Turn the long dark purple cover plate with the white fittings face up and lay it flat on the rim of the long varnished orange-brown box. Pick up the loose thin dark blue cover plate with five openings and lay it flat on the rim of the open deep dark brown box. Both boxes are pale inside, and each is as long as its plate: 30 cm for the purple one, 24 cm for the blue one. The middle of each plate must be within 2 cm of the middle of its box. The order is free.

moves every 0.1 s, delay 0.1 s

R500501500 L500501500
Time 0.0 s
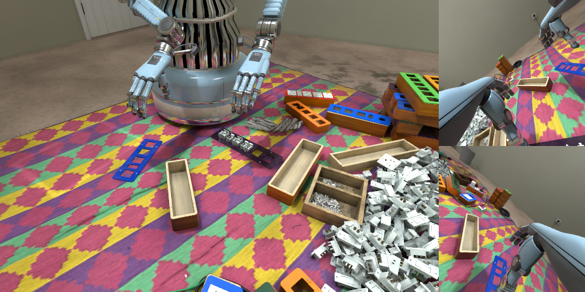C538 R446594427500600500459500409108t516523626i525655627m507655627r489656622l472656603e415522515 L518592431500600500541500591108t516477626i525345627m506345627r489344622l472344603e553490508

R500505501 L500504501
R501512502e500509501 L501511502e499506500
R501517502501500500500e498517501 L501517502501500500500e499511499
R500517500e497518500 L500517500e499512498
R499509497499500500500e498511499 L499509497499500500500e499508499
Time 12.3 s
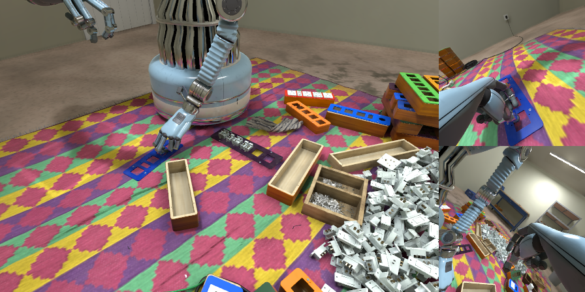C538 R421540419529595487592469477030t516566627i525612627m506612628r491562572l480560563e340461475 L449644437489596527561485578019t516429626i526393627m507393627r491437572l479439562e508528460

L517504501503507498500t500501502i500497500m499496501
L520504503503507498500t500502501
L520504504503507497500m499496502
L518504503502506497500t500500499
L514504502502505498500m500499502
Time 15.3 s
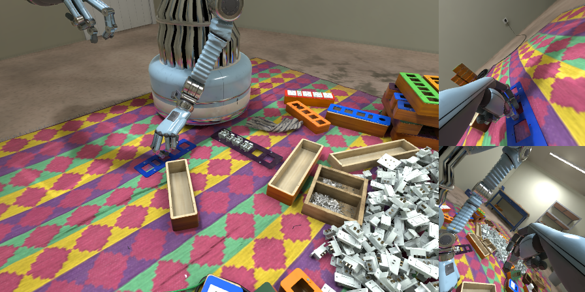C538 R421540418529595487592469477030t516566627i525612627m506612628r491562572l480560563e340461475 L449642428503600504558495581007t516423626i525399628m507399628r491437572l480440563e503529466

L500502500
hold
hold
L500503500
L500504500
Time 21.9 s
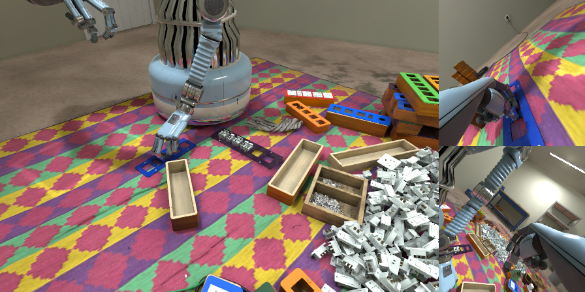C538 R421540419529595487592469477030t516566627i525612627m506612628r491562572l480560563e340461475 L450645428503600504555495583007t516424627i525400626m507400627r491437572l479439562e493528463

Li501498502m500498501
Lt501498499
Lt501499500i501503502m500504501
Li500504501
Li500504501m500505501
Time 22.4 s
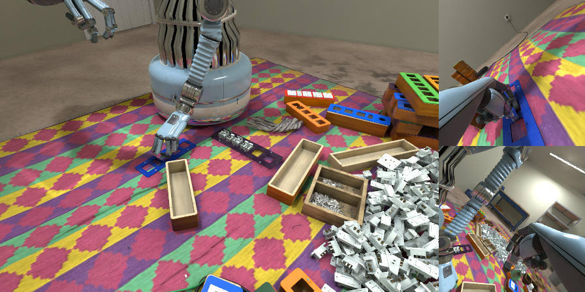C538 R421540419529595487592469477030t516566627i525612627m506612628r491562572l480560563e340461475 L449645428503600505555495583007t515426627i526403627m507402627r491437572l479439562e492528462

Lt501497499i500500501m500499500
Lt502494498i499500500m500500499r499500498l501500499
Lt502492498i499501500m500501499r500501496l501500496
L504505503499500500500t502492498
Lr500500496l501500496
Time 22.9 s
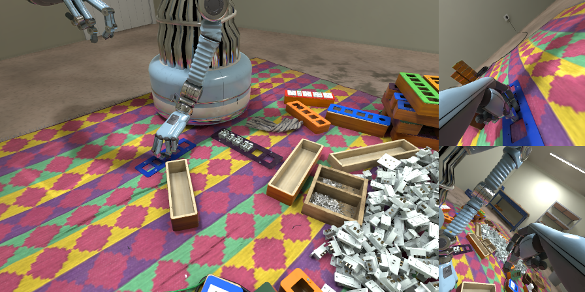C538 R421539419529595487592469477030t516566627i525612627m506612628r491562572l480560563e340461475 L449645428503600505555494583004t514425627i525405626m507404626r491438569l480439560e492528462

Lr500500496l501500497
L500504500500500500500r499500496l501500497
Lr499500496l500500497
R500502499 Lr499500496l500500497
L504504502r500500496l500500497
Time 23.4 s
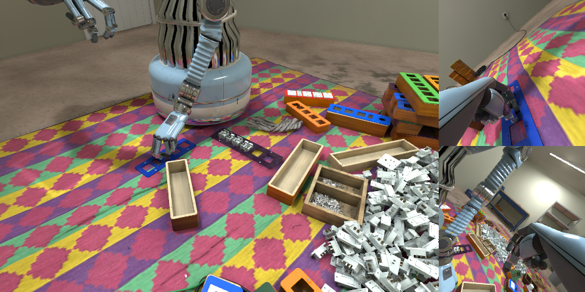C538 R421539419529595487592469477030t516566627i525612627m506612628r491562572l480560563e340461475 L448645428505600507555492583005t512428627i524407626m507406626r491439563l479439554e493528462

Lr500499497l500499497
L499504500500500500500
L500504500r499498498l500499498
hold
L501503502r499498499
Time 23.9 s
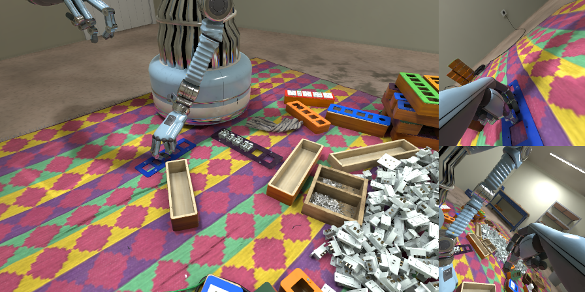C538 R421540419529595487592469477030t516566627i525612627m506612628r491562572l480560563e340461475 L448645427506599508555490583005t512429628i524407626m507407625r490437559l478438551e495528463

L501502501r500498499
L501500501
L501499501
R500501500 L501498502498501502500
L503498503498501502500
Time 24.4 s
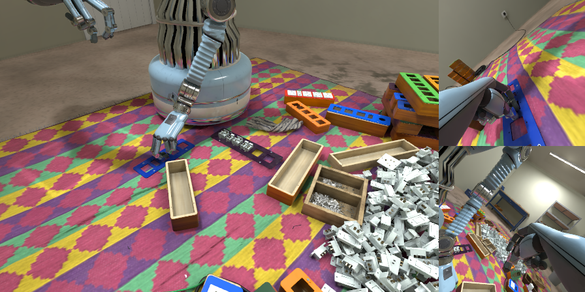C538 R421540419529595487592469477030t516566627i525612627m506612628r491562572l480560563e340461475 L448644428505600507555491583001t515422626i525406627m507403627r491436558l478438551e497529464

L506499503498501502500
L506500503
L505502503499500501500
L502503501
L500505500
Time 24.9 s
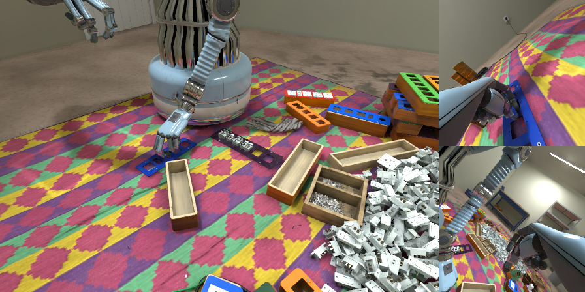C538 R421539419529595487592469477030t516566627i525612627m506612628r491562572l480560563e340461475 L451643429503600504556495582001t516421626i525405627m507402627r491436558l478438551e500529465

L499506501
L500506501
L500506500
hold
hold
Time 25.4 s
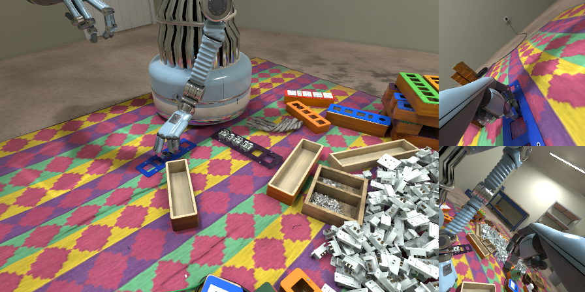C538 R421539419529595487592469477030t516566627i525612627m506612628r491562572l480560563e340461475 L450645429502600504556495582001t516422626i525405627m507403627r491436558l478438551e495528463

hold
L502503502
L502500502t501498499i500499500m499500500r500500502l501500502
L502497501500499500500t501502500i501494501m500496500r500501508l502501507
L502495499t500506500i501490500m500493500r500501507l501501506
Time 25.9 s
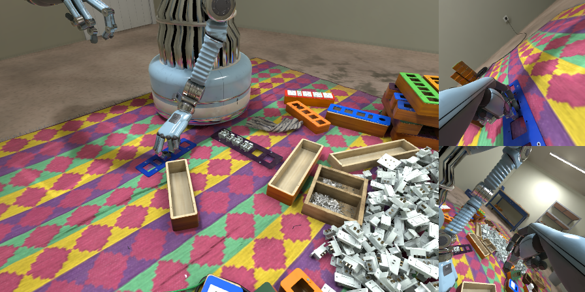C538 R421540419529595487592469477030t516566627i525612627m506612628r491562572l480560563e340461475 L450644429503600505556495582002t516421626i525404627m507402627r491436559l478438552e498528464

L502497499500499500500m500493500r500501510l501501508
L501499500i500495500
Lr500500505l501501504
Ll501500502
Lt500496500i500504500m500505500
Lt501497500i500501500m500501500
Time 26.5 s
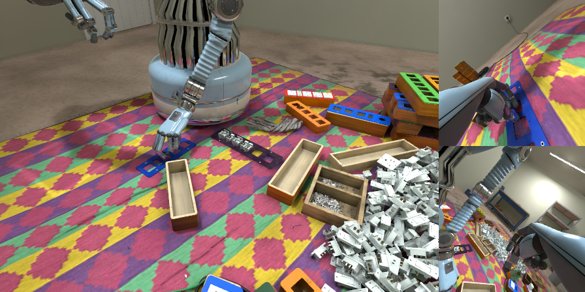C538 R421540419529595487592469477030t516566627i525612627m506612628r491562572l480560563e340461475 L451642429503600505555495583016t516427626i526395627m507395627r491437571l479440562e503528467

Lt501495499i500502500m500501500r499500497l501500498
Lt500499500m501500500r499500500l501500500
Lt500499500i500502500m500502500r499500500l501500499
Li500502500m500503500r500500502l501500501
Li500501500m500501500r500500501
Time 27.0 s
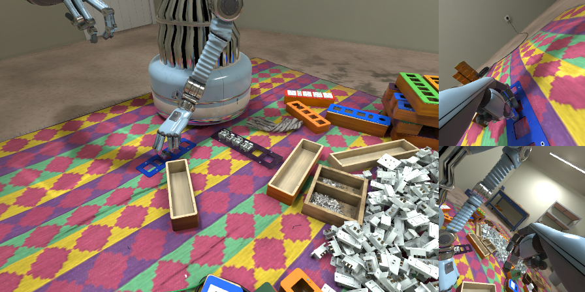C538 R421540419529595487592469477030t516566627i525612627m506612628r491562572l480560563e340461475 L451642429503600505555495583010t516424626i526398627m507397627r490437571l479440562e503528467

Lt500497499i500502499m500501499r500500498l501500498
Lt500501500i500501500m500501500r500499500l501500500
L500503500t500499500i500502500m500502500r500500499l501500499
Lt500497499i499502500m500503500r500500496l501500497
L499504500t500499500i500499500m500499500r500500501l500500501
L500504500t500501500
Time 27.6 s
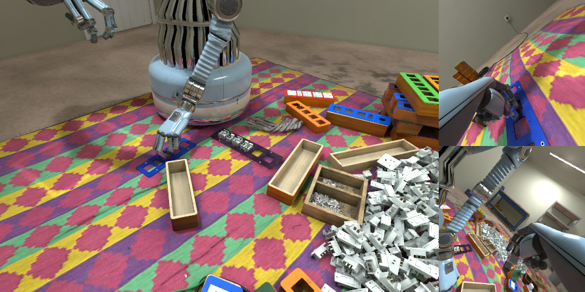C538 R421540419529595487592469477030t516566627i525612627m506612628r491562572l480560563e340461475 L451642429503600505555495583003t516421625i525401627m507401627r491437568l479440560e502528466

L500503500t500502501
hold
hold
L500503500
L500504500
L499506501
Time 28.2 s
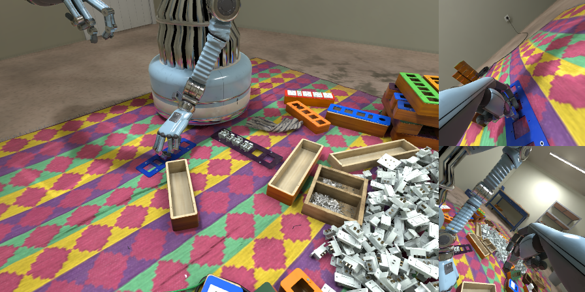C538 R421540419529595487592469477030t516566627i525612627m506612628r491562572l480560563e340461475 L451643429502600505555495583007t516423626i526399627m507399627r491437571l479440563e500529465

L499507501
L500507500
hold
L501505500
Li500499501
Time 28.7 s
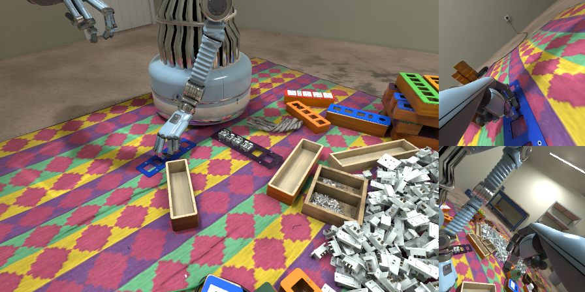C538 R421540419529595487592469477030t516566627i525612627m506612628r491562572l480560563e340461475 L451645429502600504555495583007t516423626i525400626m507399627r491437571l479440563e495528463

Lm500500501
hold
Lt500497500i501503502m500504501
Lt500496499i501503501
Lt500497499i500504500m500505500
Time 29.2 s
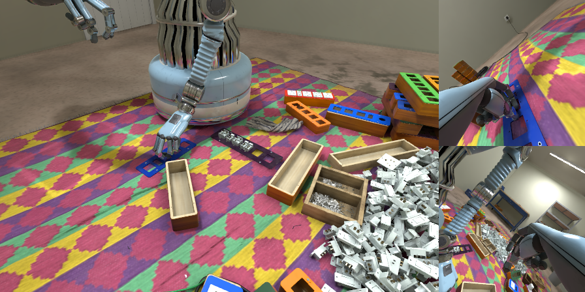C538 R421540419529595487592469477030t516566627i525612627m506612628r491562572l480560563e340461475 L450645429502600505555495583006t516424627i525402627m507400627r491437571l479440563e494528463

L503505501t501492498i500504500m500504500
Lt501495499m500501500
Lt501499500
Lt501496499
Lt501494498i499501500m500502499r500500499l501500499
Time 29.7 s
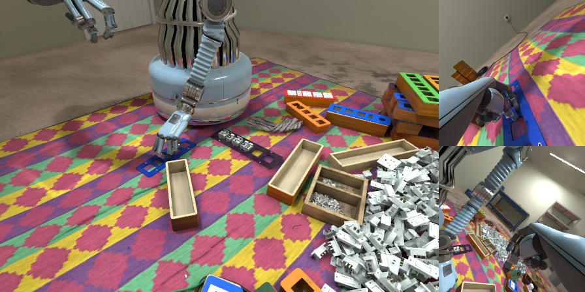C538 R421540419529595487592469477030t516566627i525612627m506612628r491562572l480560563e340461475 L450645429503600505555494583002t515424627i526406627m507404627r491437571l479440563e495528463

Lt501493498i499502500r500500496l501500497
L503504501l501500496
Lr500500496
Lr499500496l501500497
L503503501
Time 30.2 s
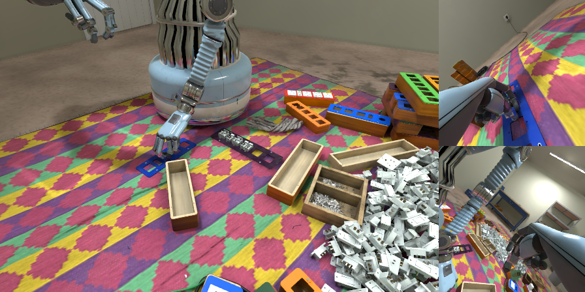C538 R421540419529595487592469477030t516566627i525612627m506612628r491562572l480560563e340461475 L450645429503600505555494583002t515424627i526407627m507404627r491437567l479440559e495528463

Lr499499497l500499497
L503503501
L503502501
hold
L502502500t501494498m499504499r500499498l501500498
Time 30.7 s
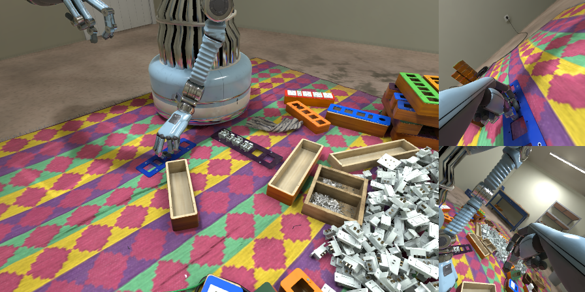C538 R421540419529595487592469477030t516566627i525612627m506612628r491562572l480560563e340461475 L450644429502600505555495583001t515422627i526406627m507404627r490437564l479438556e496528464

L501501500
L501500500t501493498i499504499r500500497l501500497
L500498501r500500497l500500497
L500495501
L500491500r499499498l500499498
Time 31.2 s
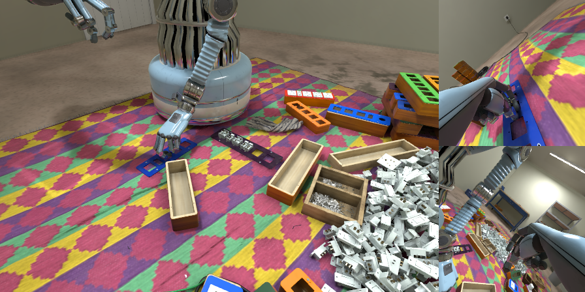C538 R421540418529595487592469477030t516566627i525612627m506612628r491562572l480560563e340461475 L451644429503600505555495583000t515422627i526406628m507403628r491437560l479438553e500529465

L500489500
L501490500
L501492500
L500495500r500499499
hold
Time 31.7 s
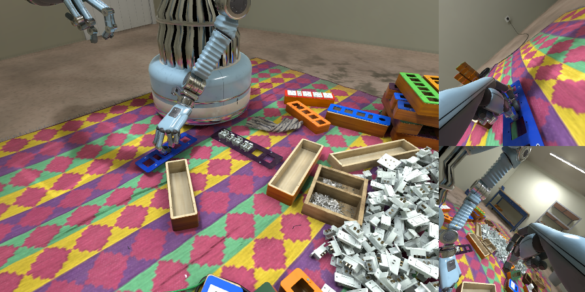C538 R421540419529595487592469477030t516566627i525612627m506612628r491562572l480560563e340461475 L451638429503600505555494583000t515421626i526407628m507403628r490436558l478437551e509528472

L500501500
hold
hold
L500499500
L500495500
L499490500
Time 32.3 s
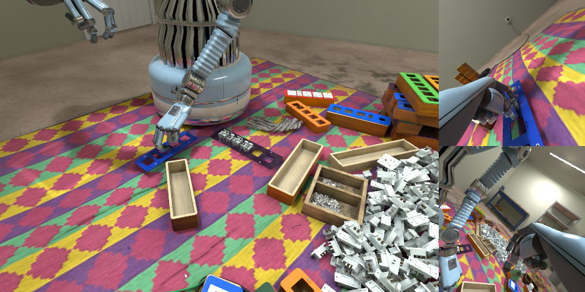C538 R421540419529595487592469477030t516566627i525612627m506612628r491562572l480560563e340461475 L451636429503600505555495583000t515421626i526406628m507403628r490436558l478437551e510528473

L499485498
L501482494499498500500e511496517
L503482489499496500500e513496509
L504486483499493500500e510498499
L506491477499490500500e506500491
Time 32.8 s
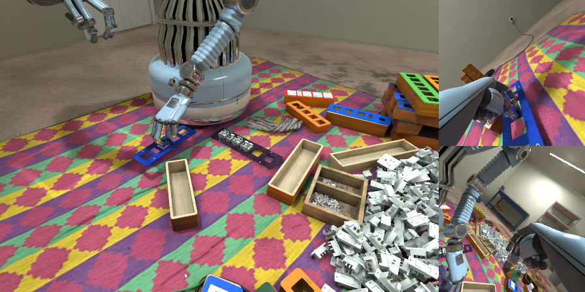C538 R421540419529595487592469477030t516566627i525612627m506612628r491562572l480560563e340461475 L452626424502600504550495587000t515421626i526406628m507403628r490436558l478437551e516526480

L508495471499487500500e502502483
L510499467499484500500e498503479
L510501465499483500500e491503482
L511501465499483500500
L511500467499483500500
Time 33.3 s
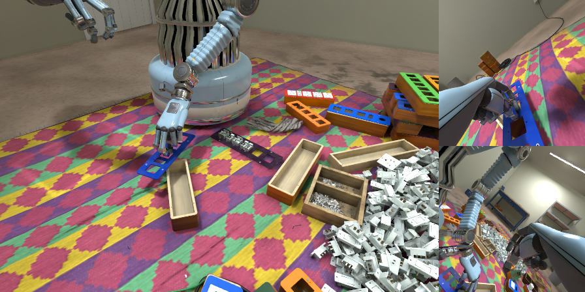C538 R421540419529595487592469477030t516566627i525612627m506612628r491562572l480560563e340461475 L456625408501600503526496597000t515421626i526406628m507403628r490436558l478437551e514527472

L511501468499483500500
L511501470499483500500
L511500471498483499500
L510500473498482499500
L510500475499482500500
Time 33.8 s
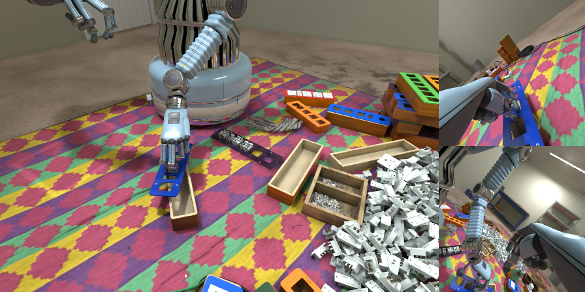C538 R421540419529595487592469477030t516566627i525612627m506612628r491562572l480560563e340461475 L463625391500600502493498600000t515421626i526406628m507403628r490436558l478437551e504528465

L509502479499484500500
L508504482499487499500
L505505486499490499500
L503506491499493500500
L502505495500496500500
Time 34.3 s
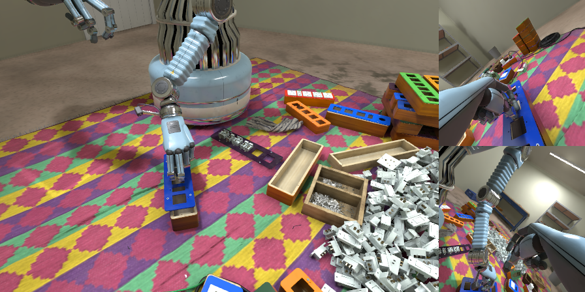C538 R421540419529595487592469477030t516566627i525612627m506612628r491562572l480560563e340461475 L467626381500600500467500594000t515421626i526406628m507403628r490436558l478437551e491527454

L501505498
hold
L500502500
hold
hold
L500502499
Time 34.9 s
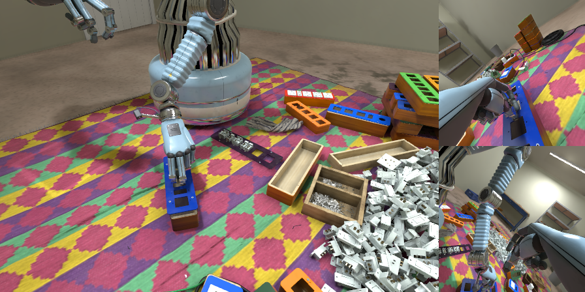C538 R421540419529595487592469477030t516566627i525612627m506612628r491562572l480560563e340461475 L467627380500600500466500594000t515421626i526406628m507403628r490436558l478437551e490526452

L501504498
L501506496500499501500
L501507496500499502500
L500507497
L500507498
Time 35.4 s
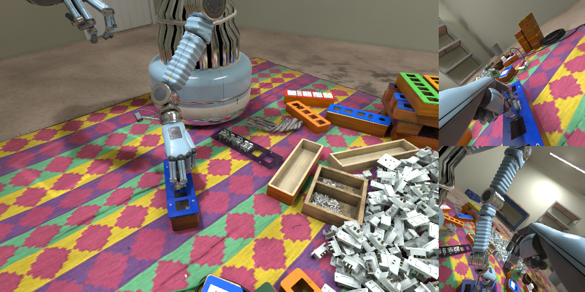C538 R421540419529595487592469477030t516566627i525612627m506612628r491562572l480560563e340461475 L468630379498600500465499594000t515421626i526406628m507403628r490436558l478437551e488526449

L500505499
L500503500
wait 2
L500503500t502494498i499502499m500504498r500500501l501501501
Lt502499499i500496499m500499499r500502504l501501504
Lt502503500i501491500m500494499r500501507l502502508
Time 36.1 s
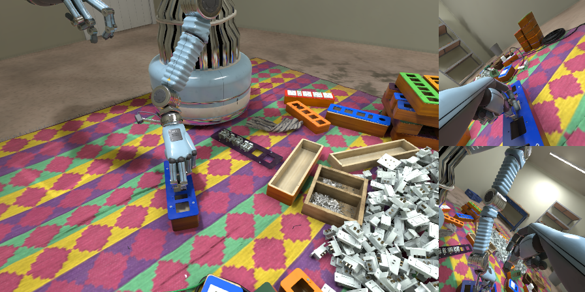C538 R421540419529595487592469477030t516566627i525612627m506612628r491562572l480560563e340461475 L468631378498600500465499594000t515421626i525406628m507403628r490436558l478437551e485524446

Lt501506500i501489500m500492500r500501511l502501509
Lt500508500i500492500r500500509
Lt500507500m500497500r500500506l501501504
Lt500506501l501500502
Lt500504501
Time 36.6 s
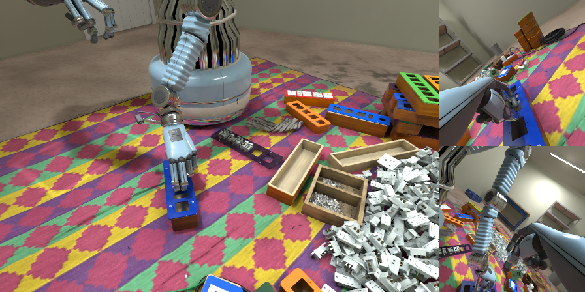C538 R421540419529595487592469477030t516566627i525612627m506612628r491562572l480560563e340461475 L468631378498600500465499594016t516427626i526395627m507395627r491437571l479440562e485524446

hold
hold
L499501500t500501500
L499497500t500500501
L500490500t500499500
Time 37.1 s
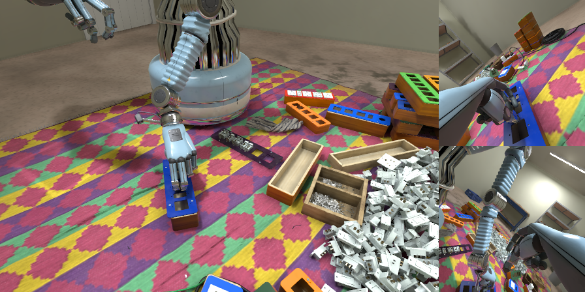C538 R421540419529595487592469477030t516566627i525612627m506612628r491562572l480560563e340461475 L468631378498600500465499594019t516430626i526395627m507395627r491437571l480440563e485524446

L501482500t500498500
L501478500t500498499
L501476500t500498500
L500480500e519503513
L500486500e516501504
